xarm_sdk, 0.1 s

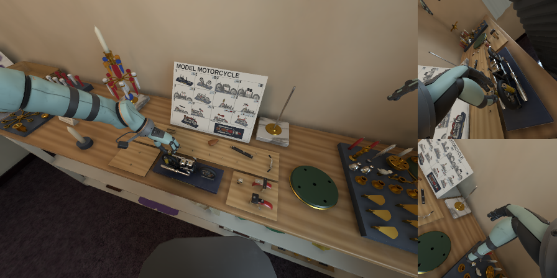R 377 -456 1148, 0 0 -100, 100 0 0, 81, tips 13 -10 103, 18 89 104, 3 90 105. L 470 136 882, 2 -4 -100, 9 100 -3, 17, tips 13 -25 104, 21 -54 105, 6 -54 105. Base. Head -2 44. Camera 139 -4 1363, 62 -2 -78, -3 -100 0
right.set_servo_cartesian([377.1, -456.3, 1148.5, -179.8, -0.3, 90.0])
right.set_gripper_position(850)
right.move_thumb(12.6, -10.3, 103.3)
right.move_index(17.8, 89.0, 104.3)
right.move_middle(3.4, 89.6, 105.3)
left.set_servo_cartesian([470.3, 136.4, 882.3, -178.1, 1.6, 175.2])
left.set_gripper_position(178)
left.move_thumb(13.1, -24.5, 104.2)
left.move_index(20.5, -54.1, 105.1)
left.move_middle(5.6, -54.0, 105.5)
base.move(0.0, 0.0, 0.0)
head.move(-1.9, 44.1)

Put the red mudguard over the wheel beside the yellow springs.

right.set_servo_cartesian([376.8, -456.3, 1148.5, -179.8, -0.2, 90.0])
left.set_servo_cartesian([470.3, 135.6, 896.9, -178.1, 1.5, 175.2])
left.move_thumb(13.1, -24.3, 104.2)
left.move_index(20.5, -54.2, 105.1)
left.move_middle(5.6, -54.1, 105.4)
base.move(0.0, 0.2, 0.0)
